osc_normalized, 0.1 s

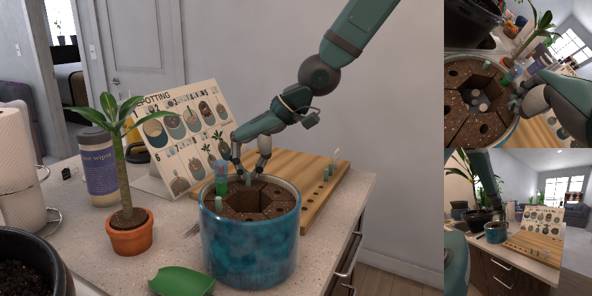R 420 419 1067, 4 5 -100, 67 74 6, 4, tips 15 35 124, 24 55 125, 6 53 126. Base. Camera -84 759 1358, 82 -45 -36, -49 -87 -3

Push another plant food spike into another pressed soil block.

[0.001, 0.003, -0.003, 0.000, 0.000, 0.000, 1.00, 0.000, 0.000, 0.000, 0.000, 0.000, 0.000, 0.000, 0.000, 0.000, 0.000, 0.000, 0.000]
